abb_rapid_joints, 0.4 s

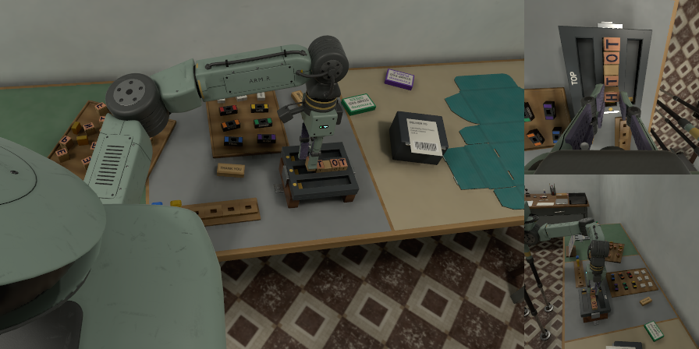R joints 5 100 79 84 -107 -101 -5, 573 -418 108, -14 -1 -99, -99 -6 14, 23. Torso joints 607. Base. Camera -33 -188 865, 59 -12 -80, -11 -99 7
MoveAbsJ [4.9,100.1,79.4,83.6,-107.3,-100.8,-5.4], vmax, fine, tool0;
g_MoveTo 23.3;
Set_torso [606.7];
Set_base [0.0,0.0,0.0];

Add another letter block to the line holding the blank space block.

MoveAbsJ [5.1,99.7,79.7,83.5,-106.9,-100.5,-5.4], vmax, fine, tool0;
g_MoveTo 18.6;
